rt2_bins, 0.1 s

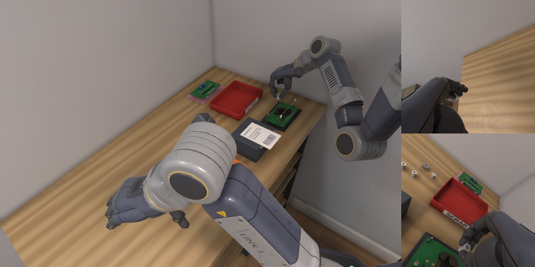R 357 -484 102, 0 0 -100, 91 -41 0, 5, tips 16 37 124, 24 56 125, 6 57 126, -10 42 57, -22 41 52. L 553 154 276, 0 0 -100, -100 0 0, 96, tips 15 12 123, 21 -106 124, 4 -106 125, -13 -107 122, -28 -104 102. Base. Camera 375 325 697, 26 -66 -71, -96 -28 -9

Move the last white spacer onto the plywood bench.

0 142 136 125 128 128 128 255 128 128 128 128 128 128 128 128 128 128 128 128 128 128 128 128 128 128 128 128 128 0 128 128 128 128 128 128 128 128 128 128 128 128 128 128 128 128 128 128
